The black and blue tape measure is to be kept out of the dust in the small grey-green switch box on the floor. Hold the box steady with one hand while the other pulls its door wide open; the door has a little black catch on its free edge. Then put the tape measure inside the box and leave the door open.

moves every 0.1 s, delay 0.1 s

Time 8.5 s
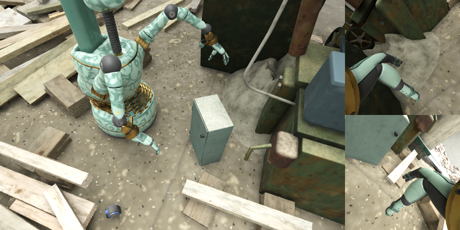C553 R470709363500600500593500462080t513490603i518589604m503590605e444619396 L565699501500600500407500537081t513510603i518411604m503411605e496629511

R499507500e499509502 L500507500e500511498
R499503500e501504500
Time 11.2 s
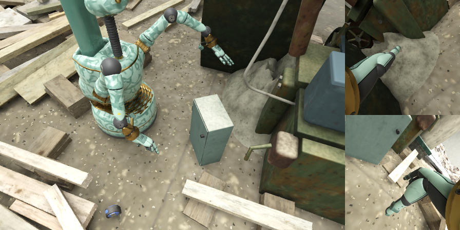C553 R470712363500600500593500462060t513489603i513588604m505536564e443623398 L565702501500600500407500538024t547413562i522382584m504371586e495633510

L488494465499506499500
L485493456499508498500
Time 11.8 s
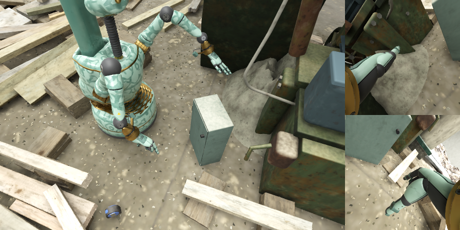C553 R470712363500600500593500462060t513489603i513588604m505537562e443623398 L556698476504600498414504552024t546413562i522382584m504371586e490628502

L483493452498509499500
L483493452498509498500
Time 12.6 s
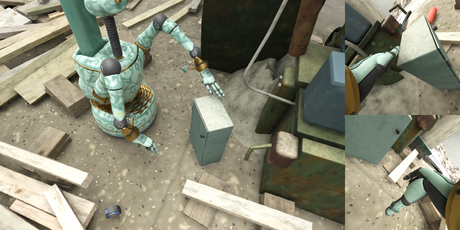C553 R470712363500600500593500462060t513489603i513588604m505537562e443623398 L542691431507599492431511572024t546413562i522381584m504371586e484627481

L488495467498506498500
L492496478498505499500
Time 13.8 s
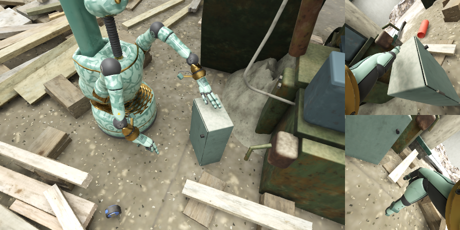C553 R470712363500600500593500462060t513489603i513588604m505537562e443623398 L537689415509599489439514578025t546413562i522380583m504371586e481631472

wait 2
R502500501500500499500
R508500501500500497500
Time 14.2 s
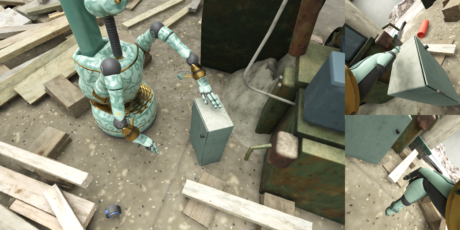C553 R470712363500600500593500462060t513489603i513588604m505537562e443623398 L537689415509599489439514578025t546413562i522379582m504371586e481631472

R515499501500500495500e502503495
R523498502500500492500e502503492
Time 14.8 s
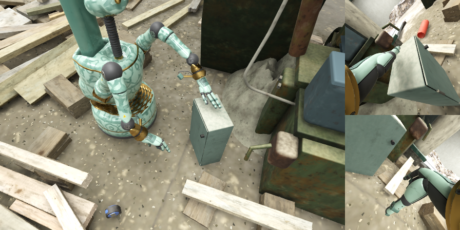C553 R485711364517599501591485462060t513489603i513588604m505537562e444625394 L537689415509599489439514578025t546413562i522379582m504371586e481631472

R543490506503507482500e505510486
R542488506504510482500e504511486
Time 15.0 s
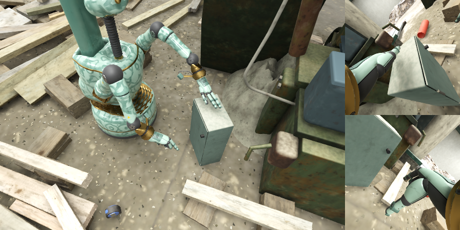C553 R495709366529596502587475458060t513489603i513588604m505537562e445626392 L537689415509599489439514578025t546413562i522379582m504371586e481630472

R540487505506512483500e504511486
R536486504507514484500e504512485
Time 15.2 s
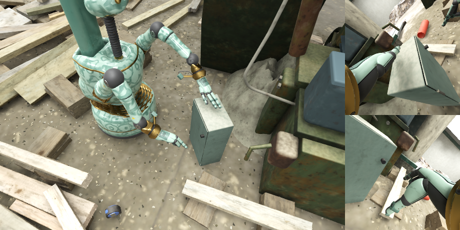C553 R505707367542591502580465451060t513489603i513588604m505537562e446629389 L537689415509599489439514578025t546413562i522379582m504371586e481630472

R530486503509516486500e503512485
R524488503512517489500e502512486
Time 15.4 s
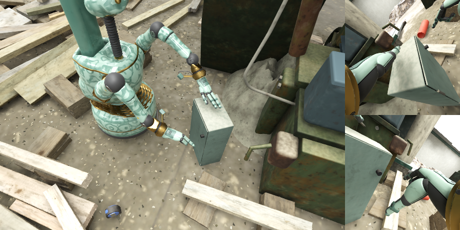C553 R516703368554584502566459438060t513489603i513588604m505537562e447632385 L537689415509599489439514578025t546413562i522379582m504371586e481630472

R519491503514518492500e502512487
R514493503515517495500e502512488
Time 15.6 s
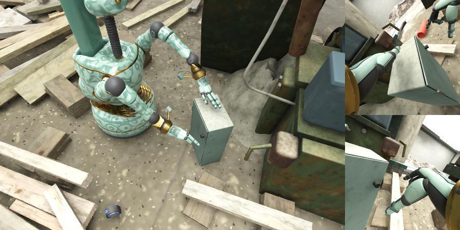C553 R521700369561579503554461426060t513489603i513588604m505537562e447634382 L537689415509599489439514578025t546413562i522379582m504371586e481630472

R510496505515515498500e501511489
R507498507516514500500e501511490
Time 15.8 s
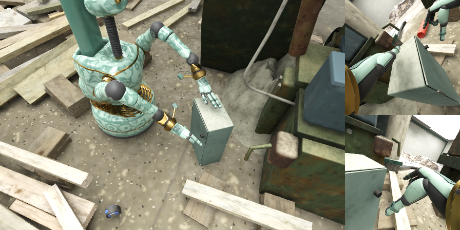C553 R523699369563578504546467417060t513489603i513588604m505537562e447635381 L537689415509599489439514578025t546413562i522379582m504371586e481630472

R504499508516511501500e500509491
R502499508515509501500e500508493
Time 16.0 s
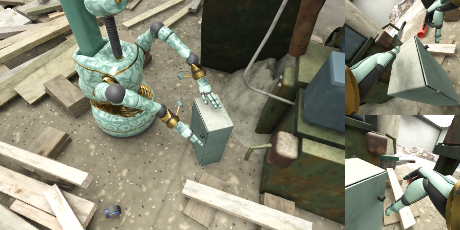C553 R525699371563577506536478410060t513489603i513588604m505537562e447637379 L537689415509599489439514578025t546413562i522379582m504371586e481630472

R501500508512507501500e500507495
R500500507510504502500e500505496
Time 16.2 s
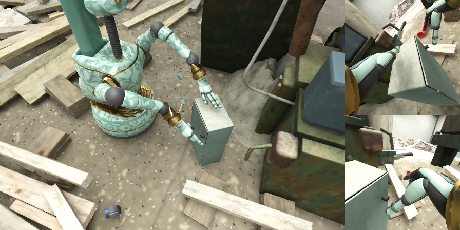C553 R526699373563577511530489405060t513489603i513588604m505537562e447639377 L537689415509599489439514578025t546413562i522379582m504371586e481630472

R500499505507503502500e500504497
R500499504
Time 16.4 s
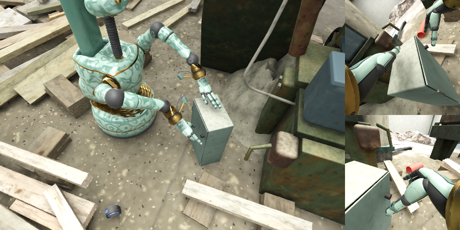C553 R526699375562577515526498403060t513489603i513588604m505537562e446640376 L537689415509599489439514578025t546413562i522379582m504371586e481630472

R500500502501500500500
hold
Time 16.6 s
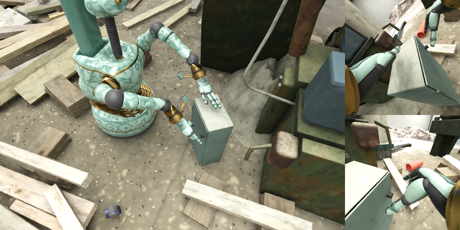C553 R526699375562577516525500403060t513489603i513588604m505537562e446640376 L537689415509599489439514578025t546413562i522379582m504371586e481631472

R499500500
hold
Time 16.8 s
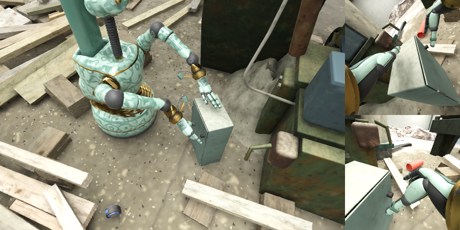C553 R526699375562577517525500403060t513489603i513588604m505537562e446640376 L537689415509599489439514578025t546413562i522379582m504371586e481631472

R501501501t500505501i500494501 L499501501
R505507503t500512501i500488501 L499505501
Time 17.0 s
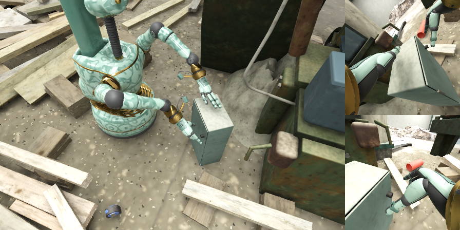C553 R526699375562577517525500403060t513490603i513587604m505537562e446640376 L537689415509599489439514578025t546413562i522379582m504371586e481631472

R509513504t500512501i500488501 L499508502
R509514504t500513500i500492499 L500510502
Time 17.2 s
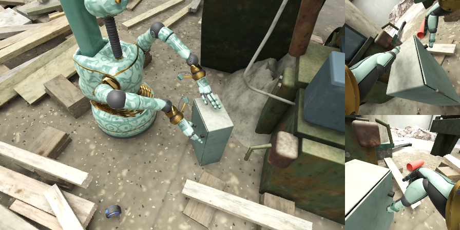C553 R527701376562577516525500403048t513497605i513578607m505537562e448641376 L537690416509599489439514578025t546413562i522379582m504371586e481631472

R508511503499500499500t500512500i500493499 L500509501
R508509503t500512500i500490500 L499508501
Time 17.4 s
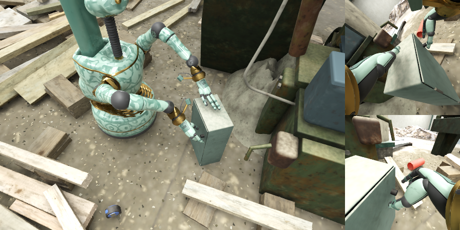C553 R529704377562577516525500403039t513504605i513574606m505537562e451643377 L537692416509599489439514578025t546413562i522379582m504371586e482631473

R507508503t500512500i500488500 L499507501
Rt500503500i500495500 L499504501
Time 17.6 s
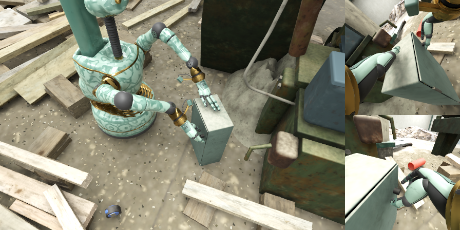C553 R531706377562576516525499403029t513511605i513568606m505537562e453645378 L537694416509599489439514578025t546413562i522379582m504371586e483632473

Rt501511498i501489498m500500499
Rt500501500i500496500m501500500
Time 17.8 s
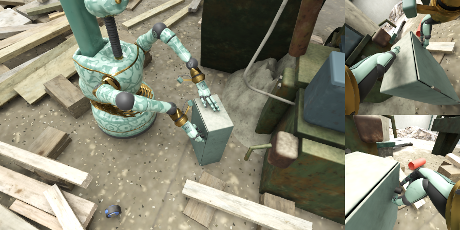C553 R532707377562576516525499403023t513514605i513563606m505537562e454646378 L536695416509599489439514578025t546413562i522379582m504371586e483632473

Rt500503500m500500501
Rt500505499i500494499m500500501
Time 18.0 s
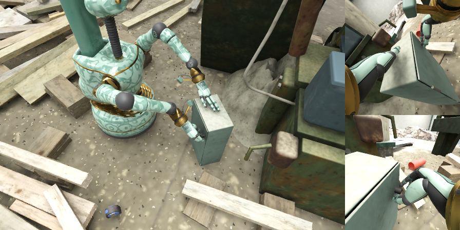C553 R532707377563576516525499403018t513518604i513559605m506536562e454645378 L536695416509599489439514578025t546413562i522379582m504371586e483632473

Rt499500500i499499500
Rt500504500i500496500 L500502501
Ri499498501 L500506501
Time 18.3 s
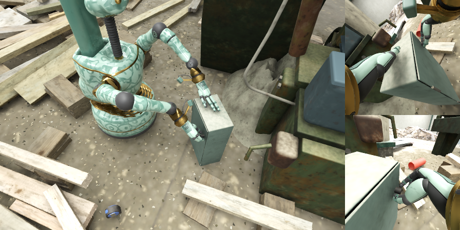C553 R532707377563576516525499403013t513520604i513556605m505536563e454645378 L536695416509599489439514578025t546413562i522379582m504371586e483632473

Ri500496500 L500508501
Rt500503500i500495500 L499508501m500499499
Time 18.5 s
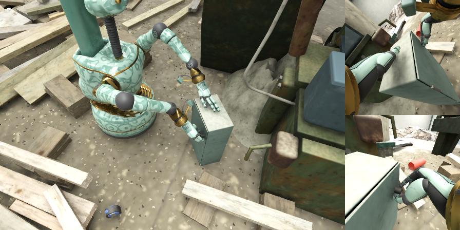C553 R532707377563576516525499403012t513522604i513555606m505536563e454645378 L537696416509599489439514578025t546413562i522379582m504370585e484632473

Rt500504500i501494500 L499506501m499500500
R500501500 Li500502502m499501501
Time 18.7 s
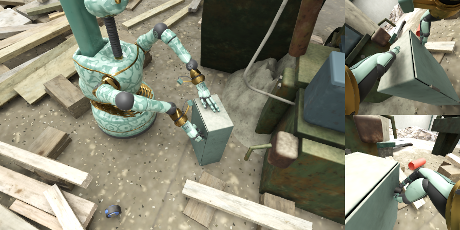C553 R532707377563576516525499403010t513522604i513553605m505536563e454645378 L537697416509599488439515578026t546413562i522379581m504369583e484632473

Rt499503501i500499500 Li501501501
Rt499502500i500495499 Li501502502m499503503
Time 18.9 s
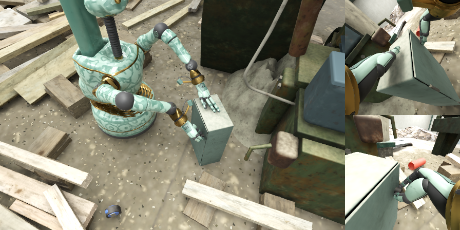C553 R532707377563576516525499403007t513524604i513551606m505536563e454646378 L537697416510599488439516578027t546413562i522379581m504368583e485633474

R499500500500501500500t500508497i501489496m500500498 Li501500499m499503503
R497500500500502500500t502515494i503483493m500500497 Li501500499
